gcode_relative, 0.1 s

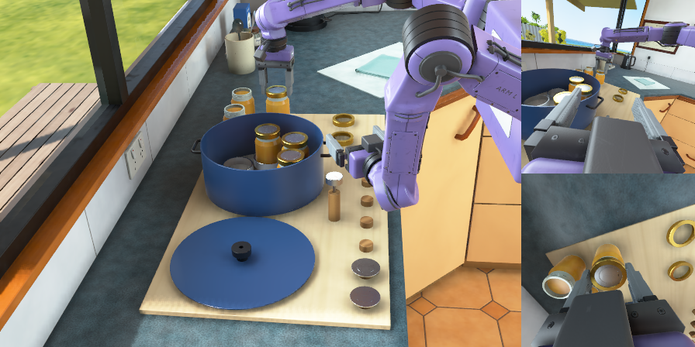R 594 -460 112, 0 0 -100, -98 21 0, 61. L 407 -22 187, 32 -95 0, -95 -32 0, 94. Base. Camera 481 1163 817, 9 -85 -51, -100 -7 -6

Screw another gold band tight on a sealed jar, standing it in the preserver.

T1 G91 G1 X-0.4 Y0.9 Z17.0 A0.0 B0.0 C6.5 S50.5
